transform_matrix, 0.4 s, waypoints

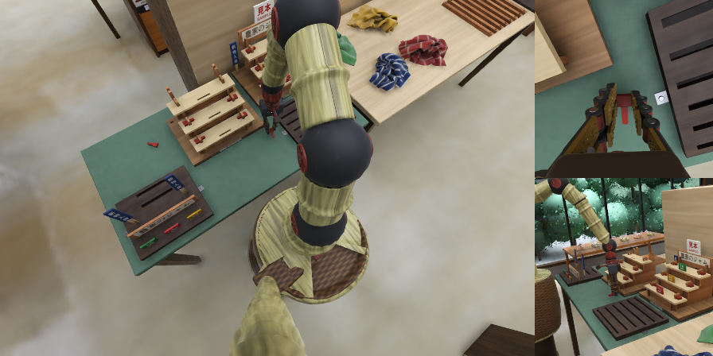R 501 -194 29, 0 0 -100, -30 -95 0, 21. Base. Camera 23 157 911, 29 -20 -93, -57 -82 0
matrix: 0.953 -0.304 0.003 0.501 -0.304 -0.953 0.003 -0.194 0.002 -0.004 -1.000 0.029; gripper: 0.021
base: 0.000 0.000 0.000

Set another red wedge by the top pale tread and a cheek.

matrix: 0.735 -0.678 0.002 0.592 -0.678 -0.735 -0.002 -0.183 0.003 0.000 -1.000 0.112; gripper: 0.009
